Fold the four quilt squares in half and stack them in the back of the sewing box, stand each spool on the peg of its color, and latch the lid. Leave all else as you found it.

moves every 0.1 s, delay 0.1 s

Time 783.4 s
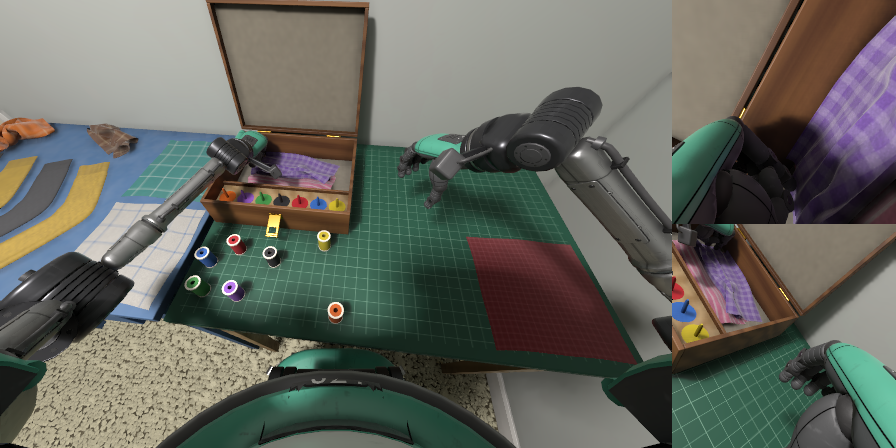C556 R540582325498600507461493592070t515504624i521589626m504590626r487589622l472591609e611572253 L442618390475588541469533411000t521456580i517449625m506456574r490459567l477461560e410580272 E500548

Li500502499
hold
hold
L500497500i500502499
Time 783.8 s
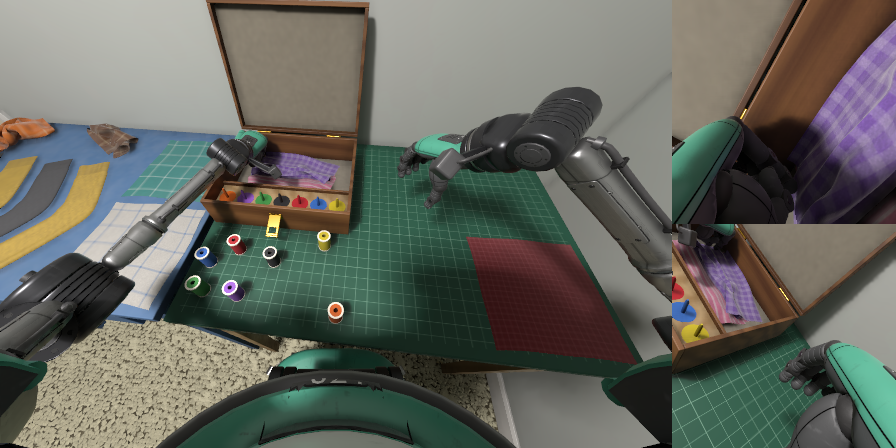C556 R540582325498600507461493592070t515504624i521589626m504590626r487589622l472591609e611572253 L442618391476588542469534411000t521456580i517452625m506456574r490459567l477461560e410580271 E500548

L501493499
L501488499i500503499
L501484498500501500500
L501481496499501500500i500501500
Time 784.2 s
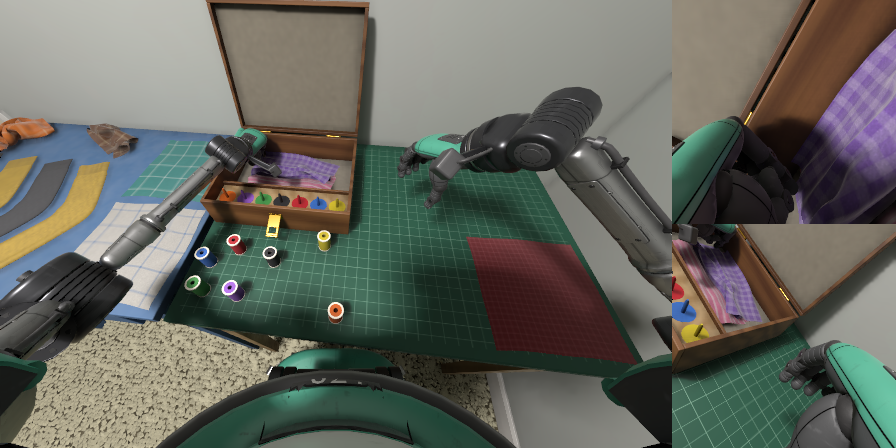C556 R540582325498600507461493592070t515504624i521589626m504590626r487589622l472591609e611572252 L442615390476588542469534411000t521456580i517454624m506456574r490459567l477461560e409579271 E500548

L502480496497500499500
L503481495495500496500i500499501
L504481494494500495500i500498501
L505481493493500494500
